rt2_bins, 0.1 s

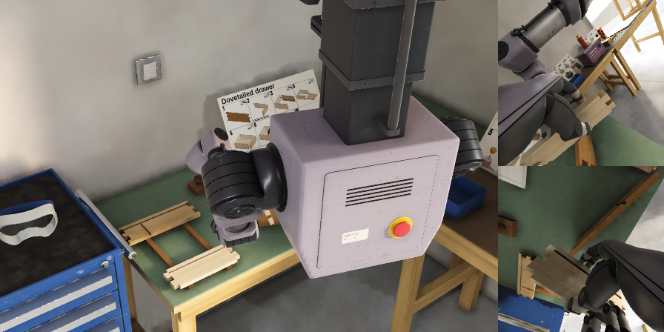R 616 -10 166, -1 94 -33, 3 -33 -94, 73, tips 15 2 125, 24 90 125, 5 91 125, -15 90 121, -36 84 111. L 544 5 186, 1 -33 -94, 13 94 -32, 33, tips 15 -23 124, 23 -71 125, 5 -71 125, -13 -70 122, -33 -72 110. Base. Camera -873 471 1281, 80 -24 -55, -29 -96 1

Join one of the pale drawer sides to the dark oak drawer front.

0 128 128 128 128 128 128 100 128 128 128 128 128 128 128 128 128 128 128 128 128 128 128 128 128 127 128 128 128 191 128 128 128 128 129 128 128 129 128 128 129 128 128 128 128 128 128 128
